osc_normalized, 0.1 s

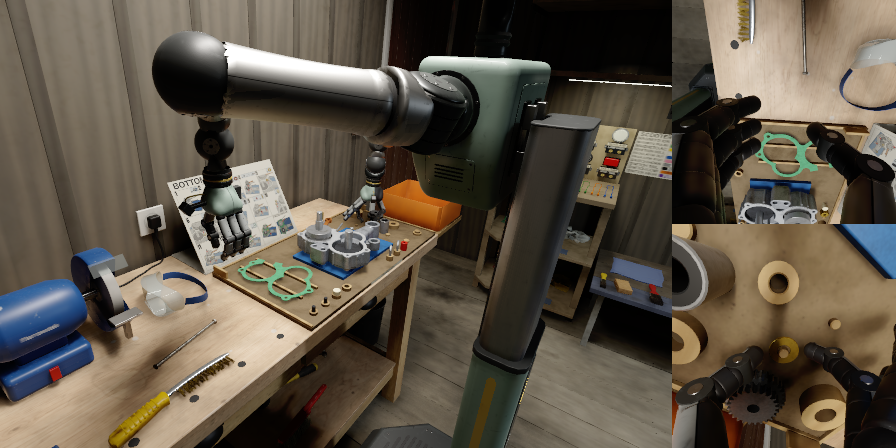R 534 -392 36, 3 3 -100, 76 64 4, 37, tips 0 -29 144, 23 97 134, 0 26 147, -23 98 134. L 451 370 232, -1 0 -100, 100 -1 -1, 42, tips 0 31 144, 23 -30 146, 0 -29 146, -23 -29 146. Base. Camera -198 833 632, 54 -74 -40, -80 -60 4

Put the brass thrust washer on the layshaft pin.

[0.000, 0.000, 0.000, 0.000, 0.000, 0.000, 0.40, 0.000, 0.000, 0.000, 0.000, 0.000, 0.000, 0.000, 0.000, 0.000, 0.000, 0.006, -0.011, 0.000, 0.000, 0.000, 0.000, 0.000, 0.000, 0.33, 0.000, 0.000, 0.000, 0.000, 0.000, 0.000, 0.000, 0.000, 0.000, 0.000, 0.000, 0.000, 0.000, 0.000, 0.000]
